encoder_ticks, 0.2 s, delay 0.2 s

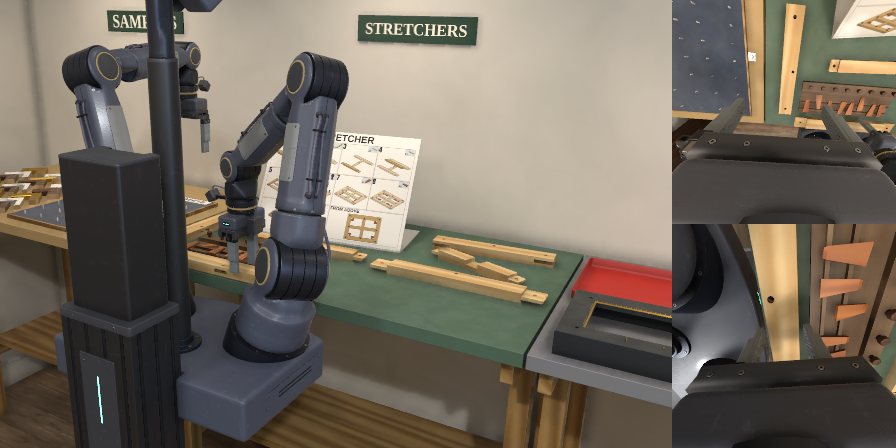R joints -52 26 7 121 -17 52 -18, 228 36 33, 0 -1 -100, 100 0 0, 55. L joints -16 5 -20 80 -18 94 -6, 400 340 241, 0 0 -100, 0 -100 0, 110. Torso joints 453. Base. Camera -885 -812 560, 84 46 -30, 49 -87 2
1456,2343,2132,3429,1851,2639,1845,55,1864,2107,1817,2953,1840,3117,1984,110,453,0,0,2048

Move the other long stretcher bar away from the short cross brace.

1499,2216,2060,3446,1864,2719,1973,55,1865,2109,1817,2951,1840,3117,1983,110,453,0,0,2048
